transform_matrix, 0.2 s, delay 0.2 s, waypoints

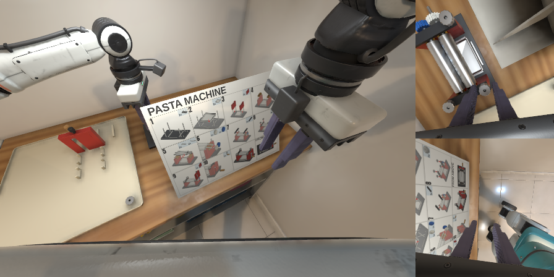R 301 -140 230, 0 0 -100, -95 -32 0, 37. L 506 196 118, 0 0 -100, -99 -10 0, 34. Base. Camera 144 -1 492, 61 -1 -80, -2 -100 0
right matrix: 0.316 -0.949 0.002 0.301 -0.949 -0.316 0.000 -0.140 0.000 -0.002 -1.000 0.230; gripper: 0.037
left matrix: 0.105 -0.994 0.004 0.506 -0.994 -0.105 0.002 0.196 -0.002 -0.005 -1.000 0.118; gripper: 0.034
base: 0.000 0.000 0.000

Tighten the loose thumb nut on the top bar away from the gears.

right matrix: 0.328 -0.945 -0.001 0.300 -0.945 -0.328 -0.002 -0.140 0.001 0.002 -1.000 0.230
left matrix: 0.843 -0.537 -0.003 0.506 -0.537 -0.843 0.000 0.196 -0.002 0.002 -1.000 0.118
base: 0.000 0.000 -0.001
